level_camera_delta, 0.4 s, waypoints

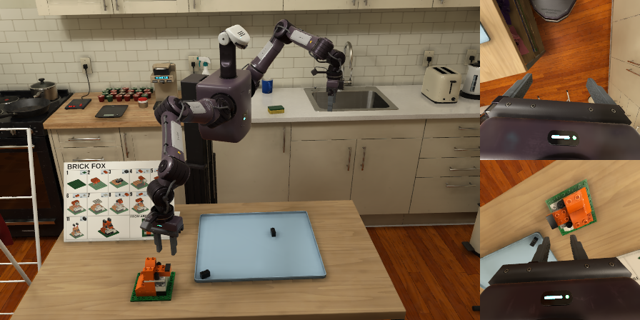R -247 854 1093, -1 100 0, -95 0 31, 40. L 401 639 1838, 0 100 0, 30 0 95, 110. Base. Camera 993, -1 44 90, 100 2 0

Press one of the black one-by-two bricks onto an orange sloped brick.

R575536517500550500482 L500500500 B500500500
